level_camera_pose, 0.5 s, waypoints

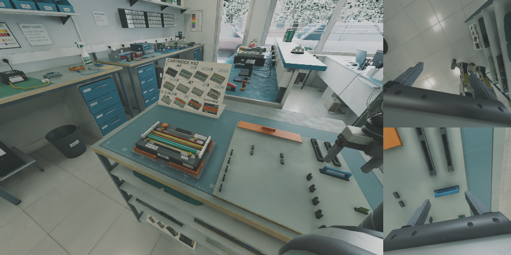R 499 354 279, 0 100 0, 91 0 -43, 83. L -478 208 14, 0 100 0, 91 0 42, 110. Base. Head -25 37. Camera 429, 0 60 80, 100 0 0
R625588320500600500591500457083 L381552253500600500591500542110 B500500500 E500500

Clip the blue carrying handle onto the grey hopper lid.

R624598320 L380552253
